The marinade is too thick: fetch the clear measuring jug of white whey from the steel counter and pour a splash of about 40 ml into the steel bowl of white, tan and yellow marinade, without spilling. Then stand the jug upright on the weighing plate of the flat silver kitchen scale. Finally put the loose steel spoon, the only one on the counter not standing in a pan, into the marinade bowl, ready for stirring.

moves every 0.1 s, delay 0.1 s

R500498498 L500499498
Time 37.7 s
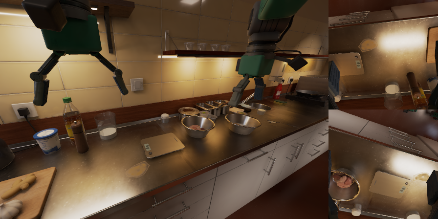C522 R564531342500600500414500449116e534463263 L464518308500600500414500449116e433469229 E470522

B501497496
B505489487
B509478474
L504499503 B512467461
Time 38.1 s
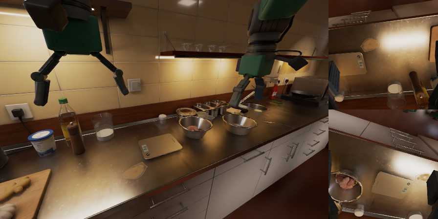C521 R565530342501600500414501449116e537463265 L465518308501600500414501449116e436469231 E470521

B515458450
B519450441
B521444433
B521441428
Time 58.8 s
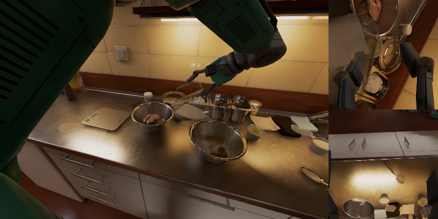C533 R633527230500600499413500549116e550458217 L530547360443567547448426542049e489480298 E530533

Le491508523
Le490509525
Le492510523
L500499498501500502500
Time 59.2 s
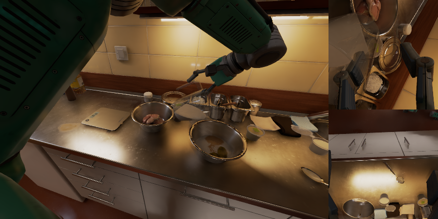C533 R633527230500600499413500549116e549458217 L530547360443567547448426542049e484483307 E530533

L502500496503500504500
L504500494505500505500
L505500493505500505500e514510496
L505501494505500506500
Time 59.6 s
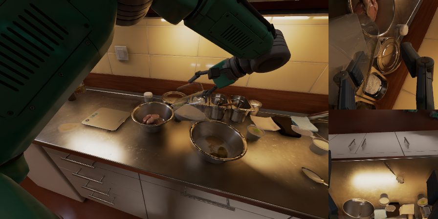C533 R633527230500600499413500549116e550458217 L531548358439561550453421538049e489486306 E530533

L505502494505500506500
L503500495504500505500
L502500496503500503500e507509502
hold
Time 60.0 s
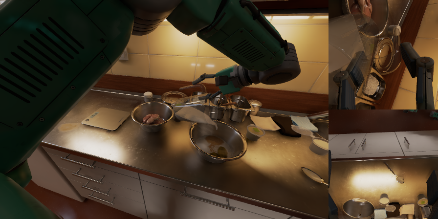C533 R633527230500600499413500549116e549458217 L534549357434552554459415533049e493489304 E530533

hold
hold
hold
hold
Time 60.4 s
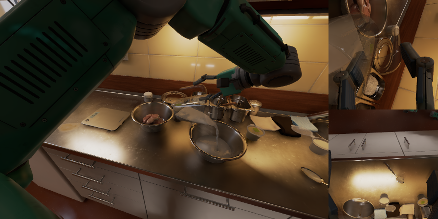C533 R633527230500600499413500549116e549458217 L534549356434552554460415533049e493489304 E530533

L498498499501500501500
hold
hold
L499498499500500500500
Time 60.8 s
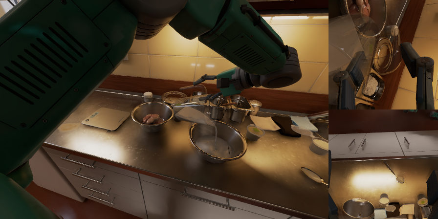C533 R633527230500600499413500549116e549458217 L534549356434551555460414532049e494489304 E530533

hold
hold
hold
L496497500499500498500
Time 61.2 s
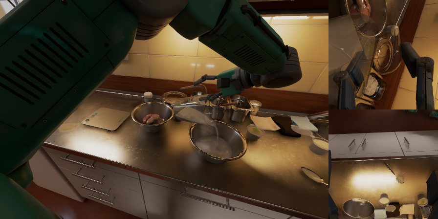C533 R633527230500600499413500549116e549458217 L534549356434551554460414532049e494490304 E530533

L494495502497500496500
L491493505494500493500
L488493508492500491500
L486493509491500488500
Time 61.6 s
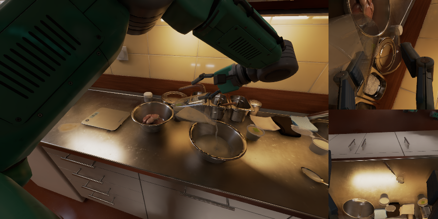C533 R633527230500600500413500549116e549458217 L532548358438560551454420538049e487486308 E530533

L485492510490500487500
L486492509489500487500e467495521
L487493509488500487500
L488495508489500486500
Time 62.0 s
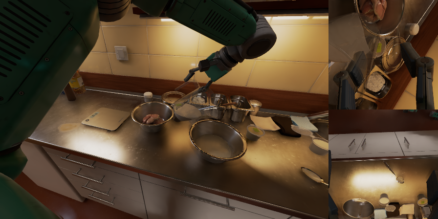C533 R633527230500600500413500549116e550458217 L526546362452579539439438550049e472482316 E530533

L489497507489500486500
L490499506489500486500
L492500505488500486500
L493502504488500486500
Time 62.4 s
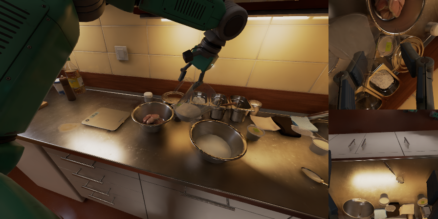C533 R633527230500600500413500549116e550458217 L522546366471593524428462559049e458482323 E530533

L494504503489500486500
L495506502489500486500e474515519
L496507501489500486500e475518520
L498509500488500486500
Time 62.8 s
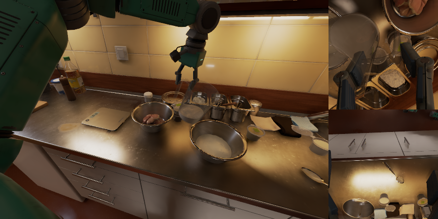C533 R633527230500600500413500549116e550458217 L521549367491599508423488563049e446488330 E530533

L498510498488499486500
L490508498491495488500
L479506498493490490500
L468502498496486494500
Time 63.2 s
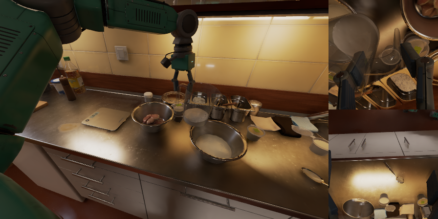C533 R633527230500600499413500549116e550458216 L518554367510599493420513559049e433493334 E530533

L462498499498483498500
L461496499499482499500e462500494
L461497498499482500500e462502493
L461497498499482500500
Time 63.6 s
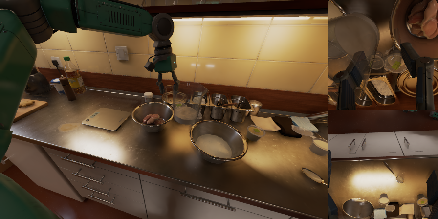C533 R633527230500600499413500549116e550458217 L502555367516599494408517536049e415493331 E530533

L463497499500482500500
L464497498500481499500
L465497498499481499500
L466496498499482499500e470508489
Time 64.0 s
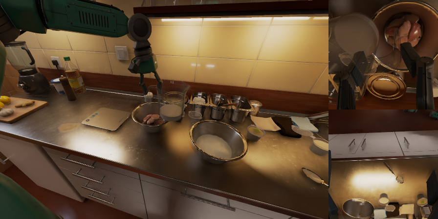C533 R633527230500600499413500549116e551458217 L485555367517599499402517508049e401493325 E530533

L467496498500482500500
L467497497500482500500
L468497497500482500500
L469497498500482499500e473515490
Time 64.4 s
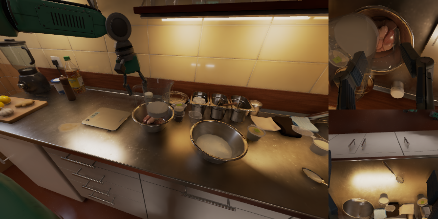C533 R633527230500600499413500549116e551458217 L470555367516599504403517481049e388495319 E530533

L470497499500482499500e472524494
L470497499500482499500e473532497
L471497499500482499500e475535498
L472497499500482499500e479535499
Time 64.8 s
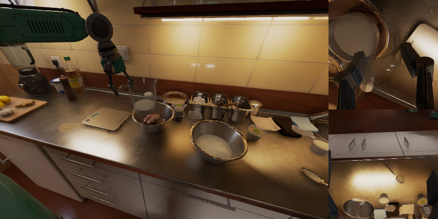C533 R633527230500600499413500549116e551458217 L457555367515599508413517454049e376508316 E530533

L473497500500482500500e482534499
L474497500500482500500e485533499
L475497501500482499500e487531498
L475497502500482499500e488527496
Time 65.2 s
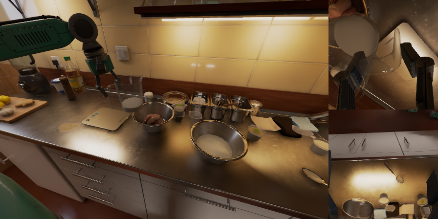C533 R633527230500600499413500549116e552458217 L445555367512599512429517432049e369522315 E530533

L475497502501482500500
L476496503501482500500
L477496503501482499500
L477497504501482499500
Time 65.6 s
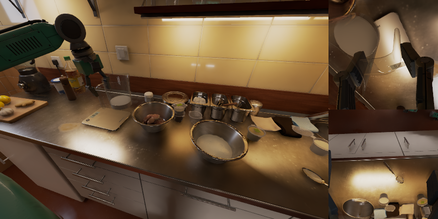C533 R633527230500600499413500549116e552458217 L434555369508599515451517414049e365530313 E530533

L477497505500482500500
L479497504500483500500
L483496503501486500500
L487496502501490500500
